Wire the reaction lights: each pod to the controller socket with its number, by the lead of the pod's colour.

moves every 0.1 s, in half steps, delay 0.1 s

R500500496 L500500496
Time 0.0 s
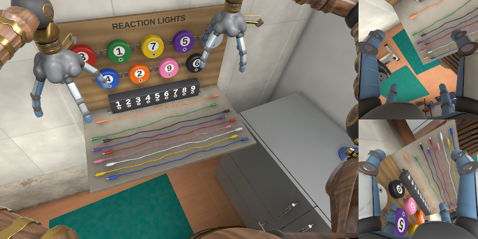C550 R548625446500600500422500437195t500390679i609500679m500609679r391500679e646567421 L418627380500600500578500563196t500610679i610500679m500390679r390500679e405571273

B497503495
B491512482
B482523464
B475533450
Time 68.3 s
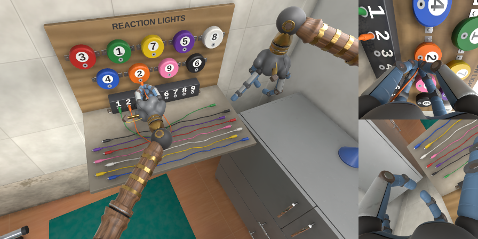C550 R588645417500600500451500587019t500481663i644500659m500520663r354500657e670592359 L466666433466500594434429476002t500509679i509500680m500488680r488500679e448673269

L493498509
L492498507
L496496505
L498494504
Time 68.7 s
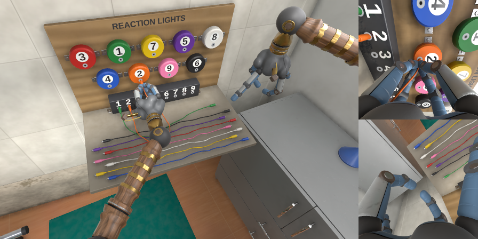C550 R588645417500600500451500587019t500481663i644500659m500520663r354500657e670592359 L465665436467500594433430476002t500509679i509500680m499488680r488500679e448672271

L496494505t500492496i488500493m501513493r512500494
L493496509t500491495i486500492m501514492r513500493
L491498512i485500491m501515491r514500492
L488498514t500490495
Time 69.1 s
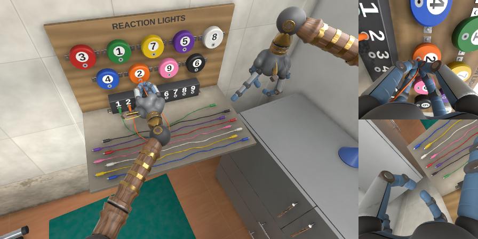C550 R588645417500600500451500587019t500481663i644500659m500520663r354500657e670592359 L465664437467500594433430477002t500509679i509500680m499488680r488500680e447671272

L489500513
L490500511m501515492r514500492
hold
hold
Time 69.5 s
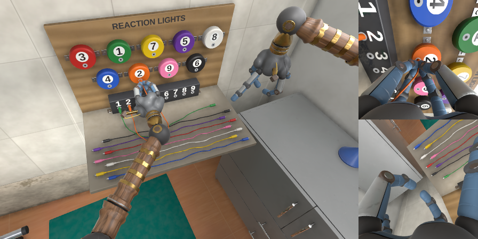C550 R588645417500600500450500587019t500481663i644500659m500520663r354500657e669592359 L464664438467500594433430476001t500509680i509500679m499488679r488500679e447670273

R488512507 L491502508t500491494i486500492
R478522518500502500500 L493500504t500496496i493500494m501508494r508500494
R461540532500504500500e477518512 L497500502t500508499i505500498m501497498r497500498
R446554542500504500500e458520523 L498500497t500516501i514500499m501489499r489500499
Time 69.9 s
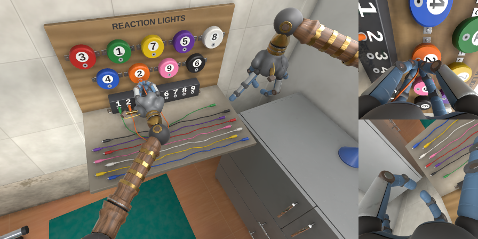C550 R586647419500600500451500587019t500481663i644500659m500520663r354500657e667593361 L464664438467500594433430477002t500509679i509500679m499489679r488500679e447671273

R438562548502506499500e449530523 Lt500514501i515500501m500487501r488500501
R436564550502506499500e443534522 L499500491t500502500i506500501m500495501r496500501
R435562551503506501500e437528523 L502498485t500501499i504500501m500496501r496500501
R435564551503506501500e433530521 L506500478t500506499i507500500m500493500r493500500
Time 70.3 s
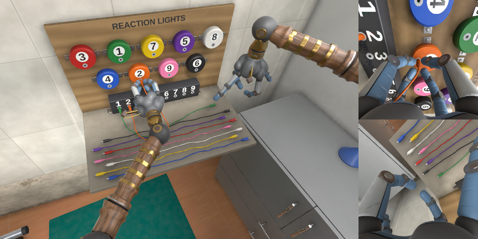C550 R574660431500600499455501589019t500481663i644500659m500520663r354500657e653597368 L464664438467500594433430477026t500523679i522500679m500478679r478500679e447671273

R436564552503506501500e430530519 L510500466t500513500i513500500m500487500r487500500
R436566552503506501500e426530516 L515502451t500514500i514500500m500486500r486500500e509516480
R442566546504506500500e430530511 L520502432e515526463
R451566539504506500500e439530506 L526502419t500504500e526532450
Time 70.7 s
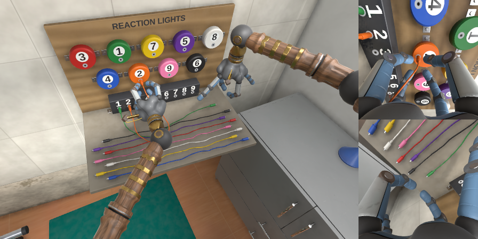C550 R560674443500600498459502591019t500481663i644500659m500520663r354500657e635602373 L467664431467500594433430477046t500533679i532500678m500468678r468500678e448674267

R468564524e461530500 L531500412500500500500e530534440
R486562511e481532495 L535496414500504500500
R497550502e499530491 L537490429497514499500
R499532498e505524492 L537484445495524499500
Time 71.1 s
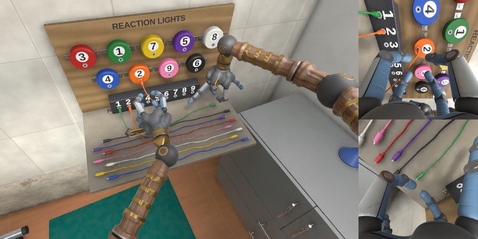C550 R553689449501600499461501592019t500481663i644500659m500520663r354500657e622608374 L474663413468500595433429478055t500537679i537500679m500463679r463500679e453682251

R496516498e507512496 L537480457495530499500
R496506498 L540478462496534500500
L542478466500538500500
L543478467502538499500
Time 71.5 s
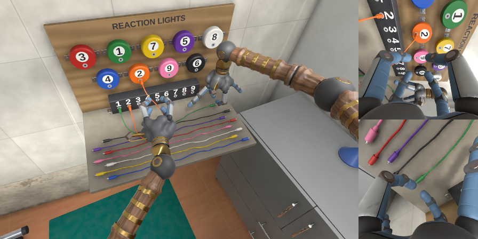C550 R552693449500600500461500592019t500481663i644500659m500520663r354500657e622610374 L484659403488504599429429494055t500537679i537500679m500463679r463500679e441678242

L541478467500536500500
L541478467497534502500
L538478470490532506500e419424539
L536478474484530507500e418410558
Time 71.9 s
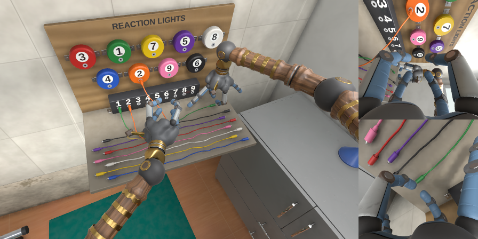C550 R553693449500600500461500592019t500481663i644500659m500520663r354500657e622610374 L493655397511504599430429510055t500537679i537500679m500463679r463500679e424667240

L536478474479528508500e420396569
L536478474477528509500e427388573
L535478472479530508500e436386573
L536478474481532507500e445384572
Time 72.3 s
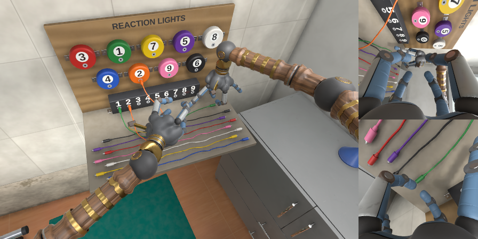C550 R552693449500600500461500592019t500481663i644500659m500520663r354500657e622610374 L503650391533519592440429536055t500537679i537500679m500463679r463500679e407647248

L534478475485532506500e452372575
L531478477486532504500e461364575
L522486482489524502500e477392563
L512490488496514500500
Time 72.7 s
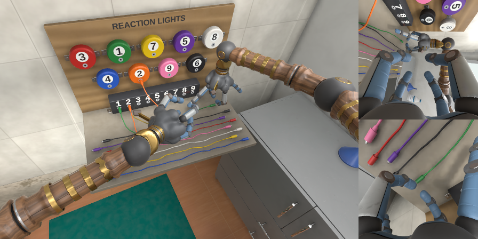C550 R553693449500600500461500592019t500481663i644500659m500520663r354500657e622610374 L511646385552532579454432557055t500537679i537500679m500463679r463500679e395621258

L505496492498508501500
hold
hold
hold
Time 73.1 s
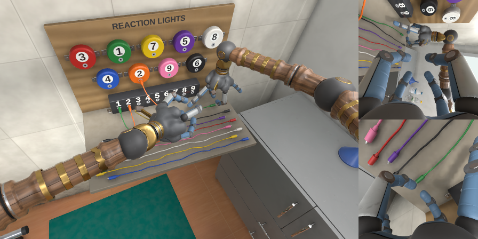C550 R553693449500600500461500592019t500481663i644500659m500520663r354500657e622610374 L514644384557534575458433562055t500537679i537500679m500463679r463500679e392611261

R498508497500502500500
R498518497
R498530497500502500500
R499538498
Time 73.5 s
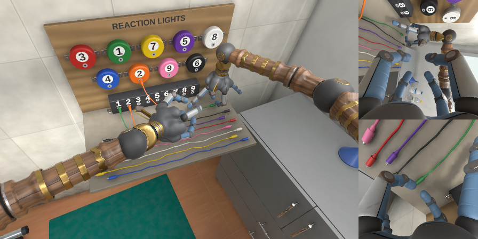C550 R552695449500600500462500592019t500481663i644500659m500520663r354500657e622611374 L514644384557534575459433562055t500537679i537500679m500463679r463500679e392611261

R498538497500502500500
R500530496
R501518497
R501510497
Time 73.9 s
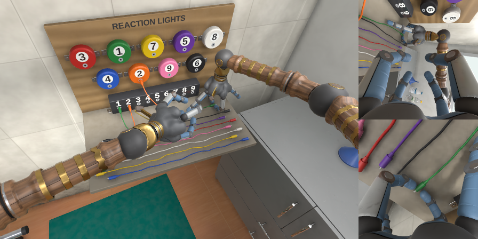C550 R553703449500600499463501593019t500481663i644500659m500520663r354500657e620615373 L514644384557534575459433562055t500537679i537500679m500463679r463500679e392611261

R498504497
hold
hold
Rt500505500i502500498m500496500
hold
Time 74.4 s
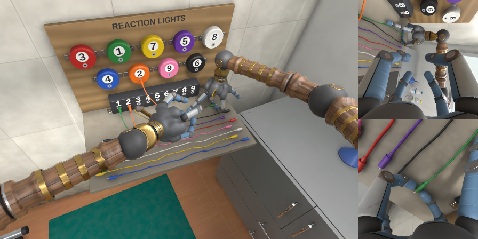C550 R553704449500600500463500593019t500481663i644500659m500520662r354500657e620616373 L514644384557534575459433562055t500537679i537500679m500463679r463500679e392611261

Rm500496500
Rt500504501m500496501
Rt500500501m500496501
Rt500500499m500499499
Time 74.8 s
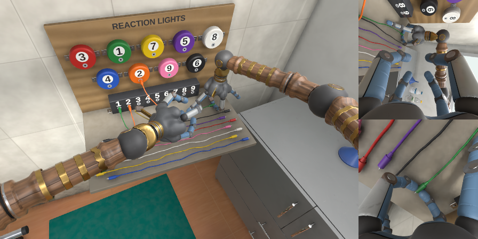C550 R552704449500600500463500593010t500486662i643500660m500516662r354500657e619616373 L514644384557534575459433562055t500537679i537500679m500463679r463500679e392611261

Rt500503497i500500499m500495495r504500504
Rt500507494i496500503m500491492r508500506
R500500496i493500506m500490493r508500506
R501494497t500506496i493500506r508500506
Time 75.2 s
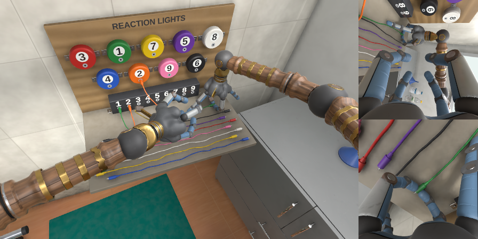C550 R552704449500600500463500593008t500487661i640500663m500514661r357500661e619616372 L514644384557534575459433562055t500537679i537500679m500463679r463500679e392611261

R501484497i493500505r508500506
R499470498i493500505r508500505e511484503
R497452495500498500500t500506496r508500505e516476504
R497434490r508500505e522470506
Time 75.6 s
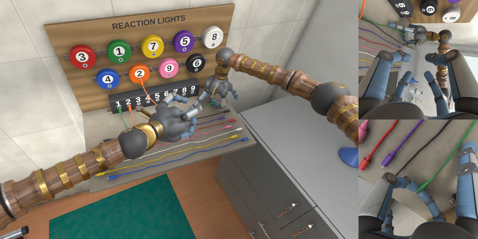C550 R553699449500600500463500593007t500487661i628500671m500514661r370500669e621614373 L514644384557534575459433562055t500537679i537500679m500463679r463500679e392611261

R492424479498494501500i501500499r508500505e526470505
R487418466495486503500r509500505e532470502
R482416450494478506500r508500504e534472503
R479416441494476506500
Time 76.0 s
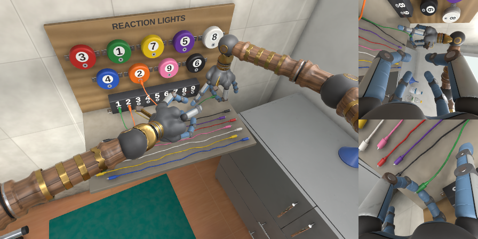C550 R551682444498600498456501590007t500487661i625500674m499514661r379500675e626607374 L514644384557534575459433562055t500537679i537500679m500463679r463500679e392611261

R477416437492474507500r504500502
R474416436491474508500
R475422438491474508500e525474499
R474432436492472507500
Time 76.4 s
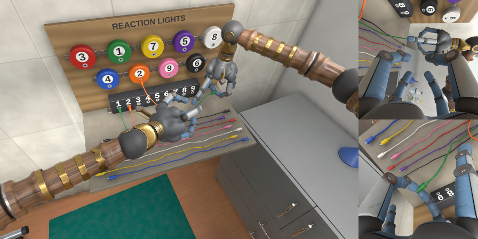C550 R546664431493600493439501580007t500487661i624500674m499514661r384500677e632601374 L514644384557534575459433562055t500537679i537500679m500463679r463500679e392611261

R469460437492472507500
R465502437492474507500
R465532444493478509500
R469538460495484508500
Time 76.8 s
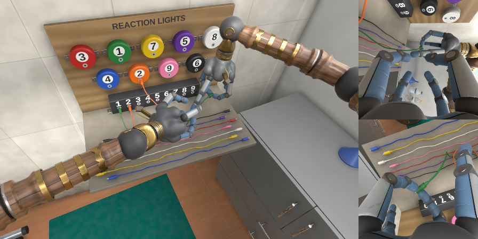C550 R539659417490599487425501566007t500487661i624500674m499514661r384500677e633600374 L514644384557534575459433562055t500537679i537500679m500463679r463500679e392611261

R480528475498490504500
R492514486498496501500
hold
R499500498
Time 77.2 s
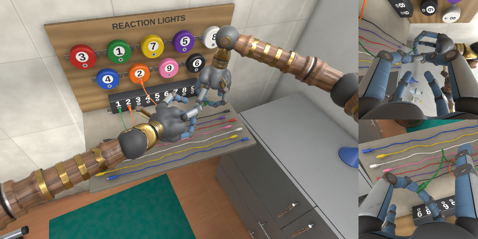C550 R536664413488598485421500561007t500487661i624500674m499514661r384500677e632605373 L514644384557534575459433562055t500537679i537500679m500463679r463500679e392611261

hold
L503504505
L512510516
L526518536t500495500i495500500m500505500r505500500
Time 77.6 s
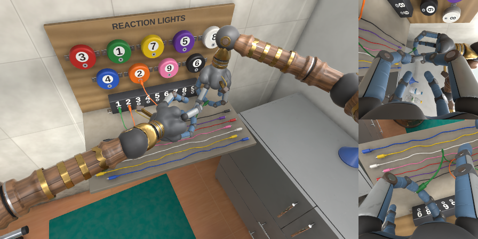C550 R536663413488598485421500561007t500487661i624500674m499514661r384500677e632605373 L514645385557534575459433562055t500537679i537500679m500463679r463500679e393611262

L542524554t500489500i490500500m500511500r511500500
L548530562t500488500i489500500m500512500r512500500
L548532562500500500500t500499499i498500499m500502499r502500499
L540532551t500497498i494500497m500506497r506500497
